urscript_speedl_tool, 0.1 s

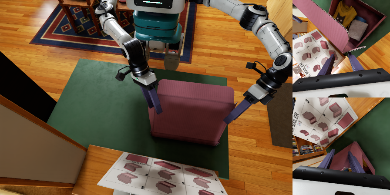R 5 642 307, 29 83 -49, -48 56 67, 56. L 307 643 254, -44 83 -35, 69 56 46, 56. Base. Camera 903, -4 87 49, 100 5 0

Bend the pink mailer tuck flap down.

speedl(in_tool([0.000, 0.000, 0.000, 0.00, 0.00, 0.00]), a=5) # right
rq_move(143) # right
speedl(in_tool([0.000, 0.000, 0.000, 0.00, 0.00, 0.00]), a=5) # left
rq_move(144) # left
set_base([0.000, 0.000, 0.00])
